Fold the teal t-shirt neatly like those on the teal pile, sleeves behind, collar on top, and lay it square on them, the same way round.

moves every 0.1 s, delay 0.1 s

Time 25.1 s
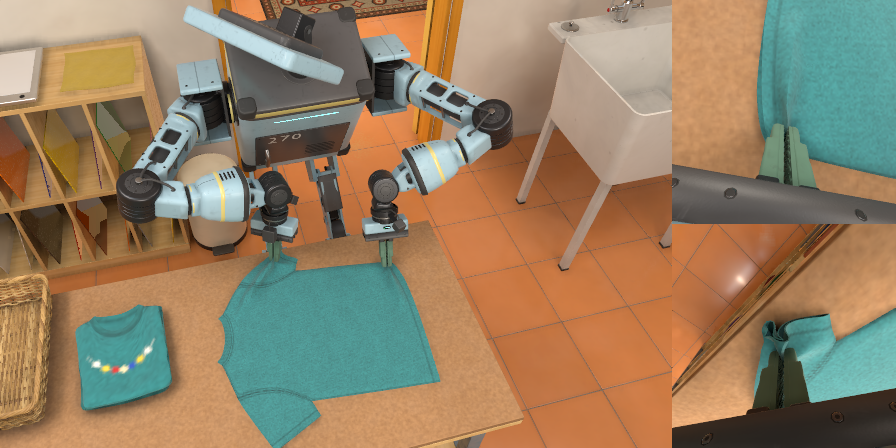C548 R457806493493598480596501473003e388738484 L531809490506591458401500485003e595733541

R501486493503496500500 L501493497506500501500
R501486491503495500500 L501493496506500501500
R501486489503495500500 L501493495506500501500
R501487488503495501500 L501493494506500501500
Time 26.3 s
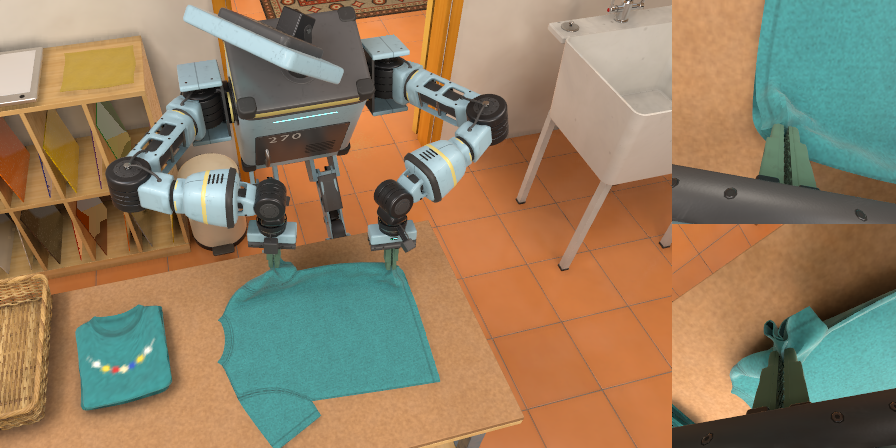C548 R460789474496600495600504498003e385730486 L532800481502599487401500485003e589726536

R503496477504494500500 L502497489508500501500
R503498477504494500500 L502499488507500501500
R503500476504494500500 L502500488507500501500
R504502477503494501500 L501500489507500501500
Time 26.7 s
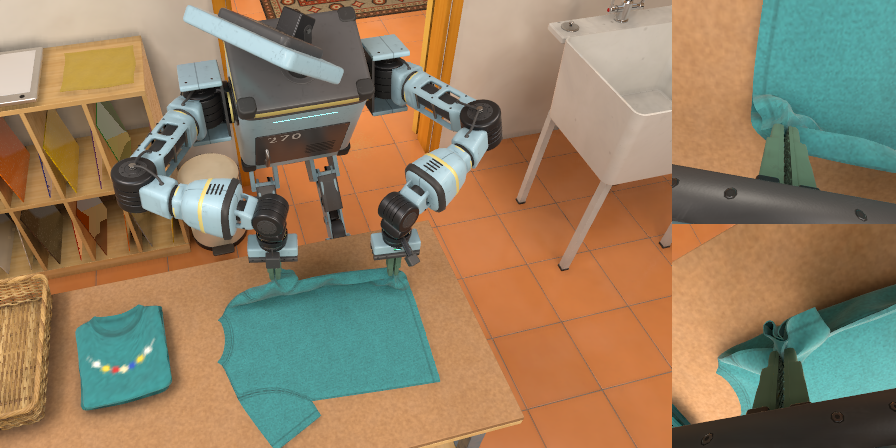C548 R461788464496600501600504507003e389730485 L533799476500600499401500485003e585727532

R504504478503494501500 L502501489507500501500
R503505479504494500500 L502502489507500501500
R502507479504494500500 L501503490507500501500
R502508481503494500500 L501504491507500500500
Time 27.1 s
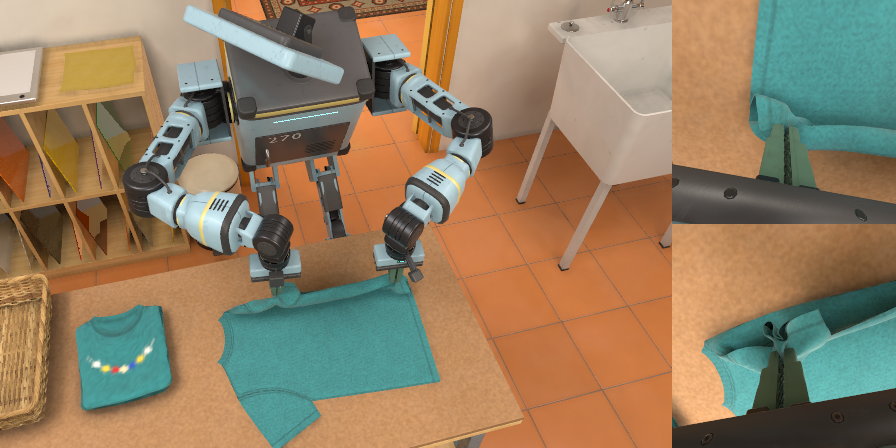C548 R462789454495600507599504516003e395731483 L534799471498599510401500485003e580729528

R503509483503494500500 L502504491507500501500
R503510484503494500500 L501504492507500501500
R502511485503495500500 L501505493507500501500
R501512487503495500500 L501505494506500501500
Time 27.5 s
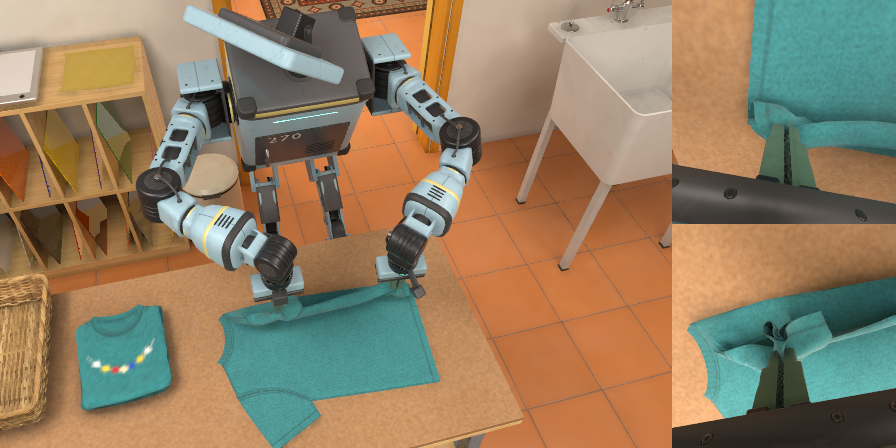C548 R463794447494599512597503525003e401735482 L534801467497598521401500485003e573733524

R501513489503495500500 L501506494506500500500
R502513491502495500500 L501506495506500500500
R501512492502495500500 L501506496505500501500
R501512494503495501500 L500506497505500501500
